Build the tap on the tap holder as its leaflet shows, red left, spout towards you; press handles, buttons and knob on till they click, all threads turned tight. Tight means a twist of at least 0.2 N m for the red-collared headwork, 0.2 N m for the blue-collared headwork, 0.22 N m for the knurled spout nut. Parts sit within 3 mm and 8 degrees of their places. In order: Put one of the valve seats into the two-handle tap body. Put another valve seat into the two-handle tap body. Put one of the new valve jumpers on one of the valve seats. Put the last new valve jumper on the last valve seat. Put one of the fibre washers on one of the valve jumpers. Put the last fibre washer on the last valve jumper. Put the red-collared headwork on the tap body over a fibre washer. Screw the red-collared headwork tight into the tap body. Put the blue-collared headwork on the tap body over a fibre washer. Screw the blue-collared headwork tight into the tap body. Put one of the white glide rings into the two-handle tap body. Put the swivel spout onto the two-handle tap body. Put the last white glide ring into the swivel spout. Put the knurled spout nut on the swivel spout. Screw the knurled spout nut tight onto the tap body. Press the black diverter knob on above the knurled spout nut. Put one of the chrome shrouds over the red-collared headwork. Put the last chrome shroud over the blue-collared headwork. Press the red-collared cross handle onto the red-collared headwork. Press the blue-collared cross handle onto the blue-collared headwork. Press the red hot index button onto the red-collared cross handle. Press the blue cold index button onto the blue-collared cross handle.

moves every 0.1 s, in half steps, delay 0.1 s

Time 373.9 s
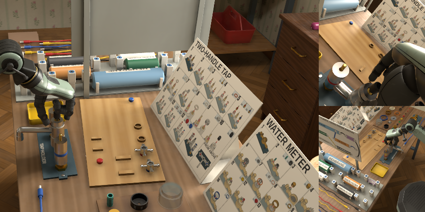C533 R441699527500600500589500546029t518523648i521589650m508553582r487550573e340671483

Rm500500507r500499506
Rr500499505
Rt501501500
R500492500
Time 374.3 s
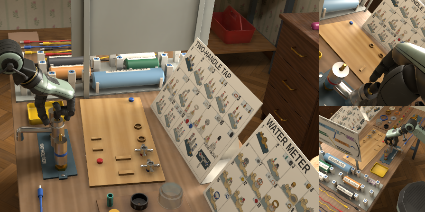C533 R441699527500600500589500546026t519525649i520587650m508552589r487549579e340671483

R500476500
R502456501
R506438500500498500500
R530442501500494500500t500502500i500499500
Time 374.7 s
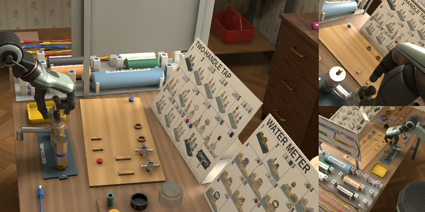C533 R441692527500600500588500547025t519525649i520587650m508552589r487549580e342671484

R568466502499490502500t501508499i501493499m500500499r500500499
R594492504499488502500t500502500i500498500m500500501r500499500
R601508502500488500500t500505499i500495499m499500500r500499500
R599518502500486500500t499498500i499501500m500500501r500500501
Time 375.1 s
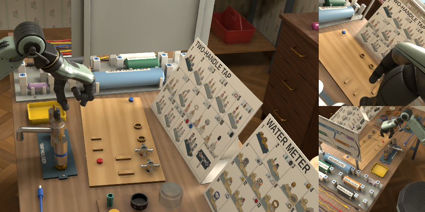C533 R457686527500600500585500553019t520530649i520583650m508552589r487548579e359671489

R594524502501484498500i500501500
R594530504501484498500
R594536504501484498500t500499500
R592540503501484498500
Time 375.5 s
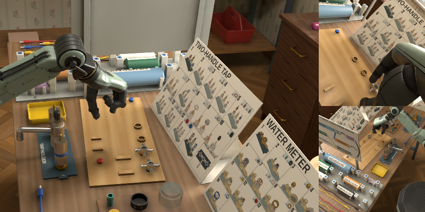C533 R481693528499600500576501565021t519528649i520584650m508552590r487548580e382666492

R588546501501484498500
R582550501502486496500
R573554502500488496500
R559554503499490497500
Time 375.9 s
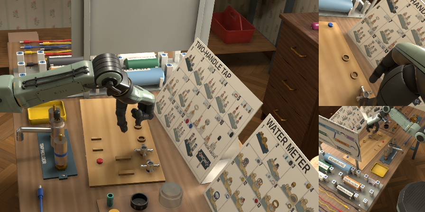C533 R499704529499600500568501573021t519528649i520584650m508552590r487548580e399658492

R544554503501492498500
R530548501502494496500
R515538500502496496500
R504526500
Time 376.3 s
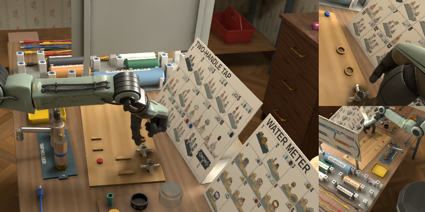C533 R507714529499600500564500577021t519528649i520584650m508552590r487548580e406654493

R500514500
hold
hold
R499512502500496500500
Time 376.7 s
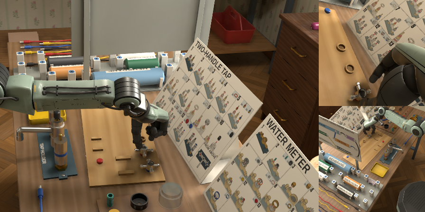C533 R507716529500600500564500577021t519528649i520584650m508552590r487548580e406654493

R497524501
R498528499498498499500
R500526500t500502500i500499500
R500518500t500505500i500496500
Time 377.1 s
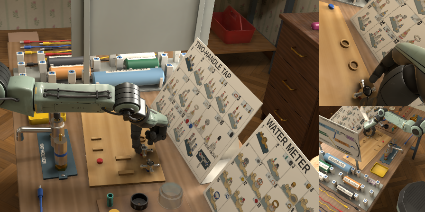C533 R507722529500600500562500578021t519528649i520584650m508552590r487548580e407653493

R500512500
R500506500t500504500i500496500
Rt500504500i500496500
Rt500504500i500496500
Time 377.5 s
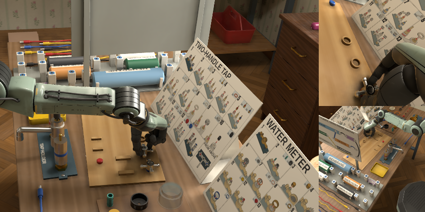C533 R507724529500600500562500578013t520534649i520580650m508552590r487548580e407653493

R500500500t500504500i501496500
Rt500504500i501496500
Rt500499500i501496500
Ri500499500
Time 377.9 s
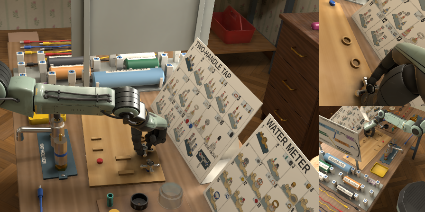C533 R507724529500600500562500578008t520537649i521576650m508552590r487548580e407653493

Rt501512497i501489497m500500498r500500498
Rt502526491i503477491m500499496r500500496
Rt504535486i506468486
Rm500500496r500500496
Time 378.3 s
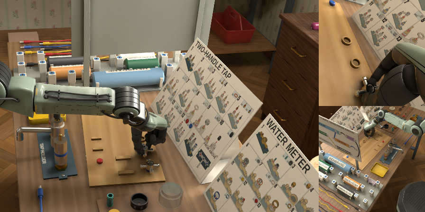C533 R507724529500600500562500578005t519539648i521574650m508552587r487548577e407653493

Rt504530489i506471488m500500496r500500497
Rt503522493i504478492m500500496r500500497
Rt502515496i503485495m500500496r500500497
R500498500t502514496i502486496m500500496r500501497
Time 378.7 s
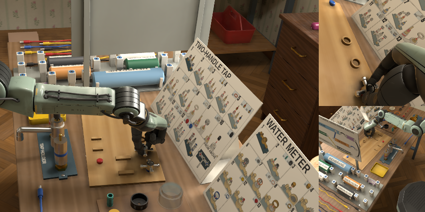C533 R507724529500600500562500578005t519539648i521574650m508552582r487548574e407653493

R500486500m500500496r500501497
R495470502m500500496r500501497
R481454505500498500500
R463446506500496500500t503516495i503484494m500501498r500501498
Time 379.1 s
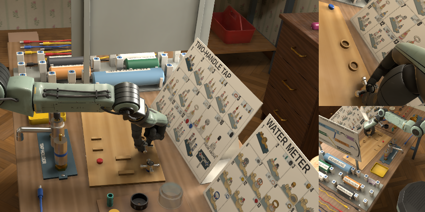C533 R505717530500600500562500578005t519539648i521574650m508552577r487550569e405655493

R443444511500494500500t503520494i504480493m500502499
R427446515501494503500t503523492i504477491r500502498
R420452517501494503500t503527490i504474489
R417456518499492502500t504530488i504471487
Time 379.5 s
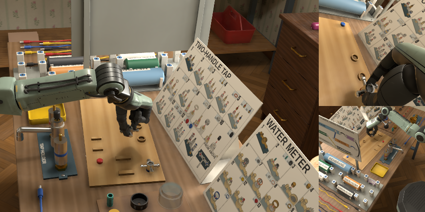C533 R493706532501600500559499581006t519539648i522573650m508554576r487551568e396660493

R414462519499492502500t505533487i506469486
R413464518501492503500
R410468519501492503500
R410470519501494503500t509532487
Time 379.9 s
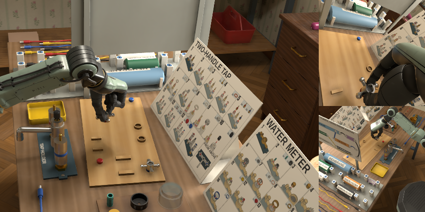C533 R473698536502600500554499584005t516540648i522573649m509554576r487552567e381666492

R410474519499494502500
R409476521498492504500
R412480520500492504500
R417484518501494503500
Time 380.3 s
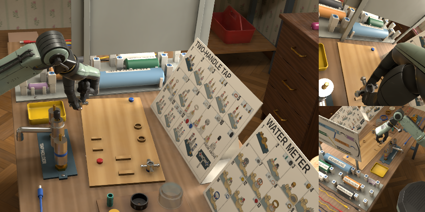C533 R451691541501600500550500587005t519539648i521573649m509554576r487552567e364670491

R429492514
R443498511501496503500
R462506508
R476510505499498502500
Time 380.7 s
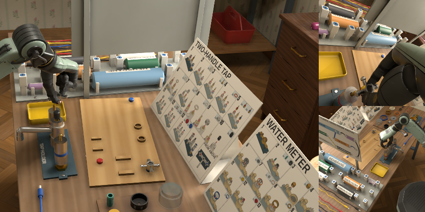C533 R439690543501600500548499588005t520539648i521573649m509554576r487552567e356671489

R488508502
R497502501
hold
hold
hold
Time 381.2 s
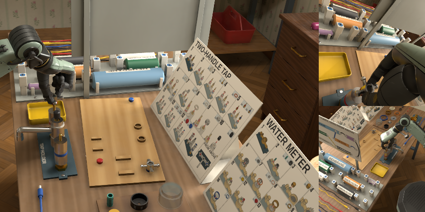C533 R436692544500600500547500588005t520539648i521573649m509554576r487552567e354671488

hold
R500502500
R502504501
R503506499
R501508498
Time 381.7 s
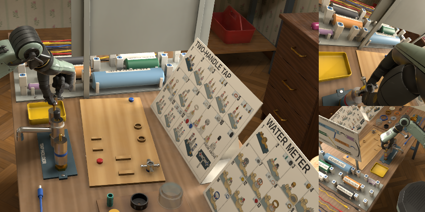C533 R437693544500600500547500588005t520539648i521573649m509554576r487552567e354671488

R500510500
R500512500
R498512499
R500512500
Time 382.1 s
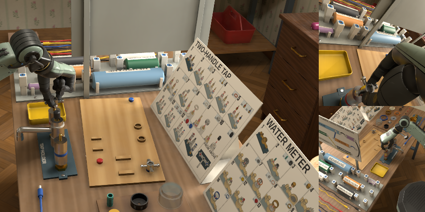C533 R437695544500600500547500588005t520539648i521573649m509554576r487552567e353671487

R500510500
R500510500
R500508500
R500508500
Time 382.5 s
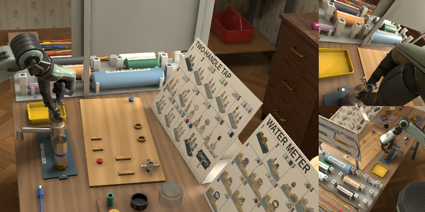C533 R437697544500600500547500588005t520539648i521573649m509554576r487552567e352671487

R500506500
R500508500
R500512500
R500512500
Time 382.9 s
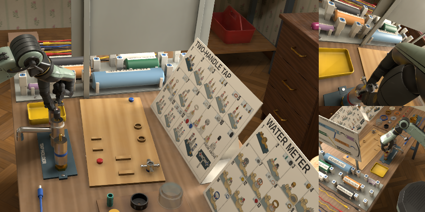C533 R437698544500600500547500588005t520539648i521573649m509554576r487552567e351671487

R500516500
R500518500
R500520500
R500522500
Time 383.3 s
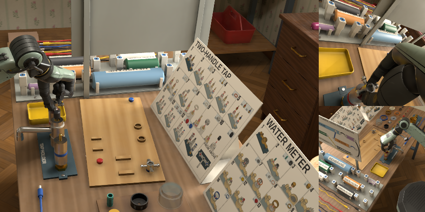C533 R437698544501600500547499588005t520539648i521573649m509554576r487552567e351671487

R500524500t504533486
R500526500
R500528500
R504502502500500500500
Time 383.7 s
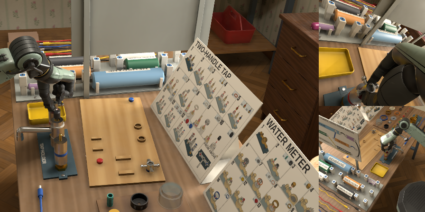C533 R437699544501600501547499588005t520539648i521572649m509554576r487552567e351671487

R502500501499500502500
hold
hold
hold
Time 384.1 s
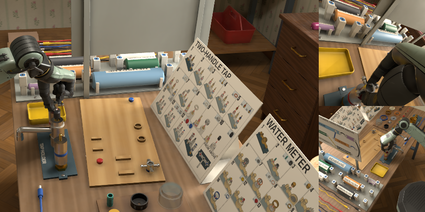C533 R437699544500600500547500588006t520539648i521572649m509554576r487552567e351671487

hold
R500498500
R500494500
R500494500
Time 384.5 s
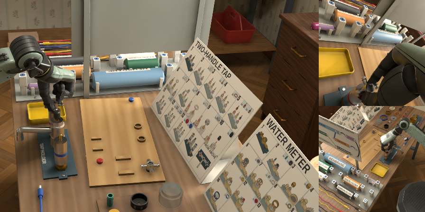C533 R437698544500600500547500588006t520539648i521572649m509554576r487552567e351671487

hold
hold
R498500499
hold
R500498500
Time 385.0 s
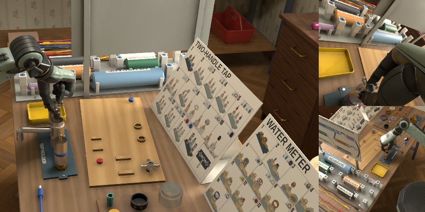C533 R437698544500600500547500588006t520539648i521573649m509554576r487552567e351671487

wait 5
R500500500t502524492i504478492
Rt501507498i501493498
Rt500499500i500501500
hold
hold
Rt500500499i500501500
Rt500497500i499503500
Rt500494500i499506500m500500502r500498504
Rt500493500i499508500m500501505r500498506
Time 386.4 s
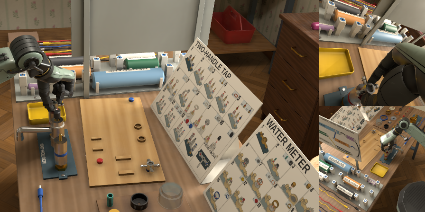C533 R437698544500600500547500588010t520536648i521576650m509554576r487552567e351671487

Rt500497500i499505500m500499506r500499508
R500496500t500498500m499498510r500499507
R500480500t500499500i500501500m500497506r500499506
R503462499m500499505r500499504
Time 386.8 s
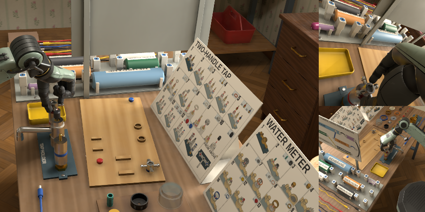C533 R437698544500600500547500588019t520530648i520583650m508552585r487549576e352671487

R513446495m500500503
R531444487500502500500
R559460477499504502500
R581482466499504502500m500501501
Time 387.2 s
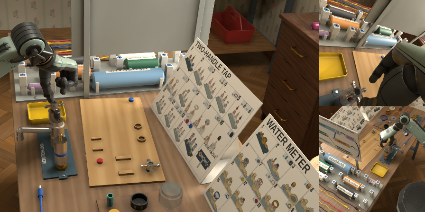C533 R442686542501600500548499588020t520529648i520584650m508552588r487549579e362670490

R591498462500504500500r500500501
R592510460500504500500
R588516460500506500500
R588522460499506497500
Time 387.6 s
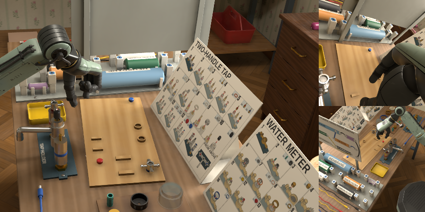C533 R459686534499600501550500586020t520529648i520584650m508552589r487549580e374668491

R587526462499506497500
R586528464499506497500
R586532464499506497500
R586536464499506497500
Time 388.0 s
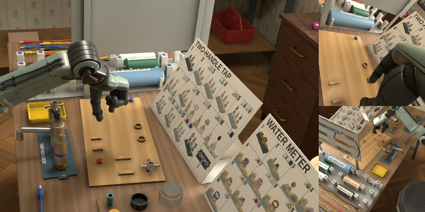C533 R479692526499600500554500584020t520529648i520584650m508552589r487549580e387664490

R584540463499506497500
R582542464499506497500
R576546468
R568548472499504497500
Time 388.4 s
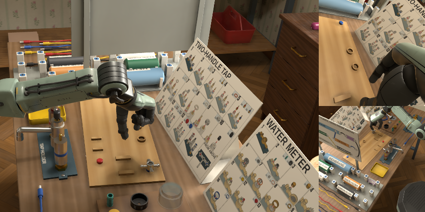C533 R498701517499600500558500582020t520529648i520584650m508552589r487549580e400657487

R555546477
R540540482500504496500
R523534490
R512526498
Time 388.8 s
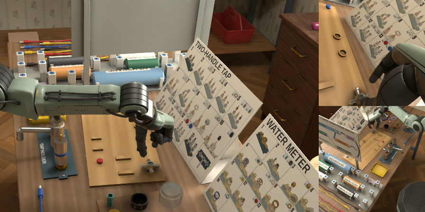C533 R511711512499600500560500580020t519529648i520584650m508552589r487549580e412650485

R504514502
hold
R500502500500500500500
hold
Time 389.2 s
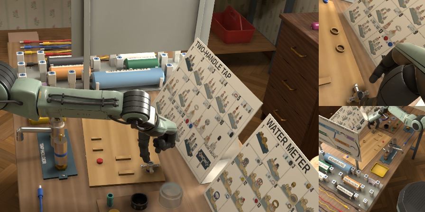C533 R512714512500600500560500580020t520529648i520584650m508552589r487549580e413649485

hold
R497510501500492500500
R497522501500486500500
R500528500500490500500
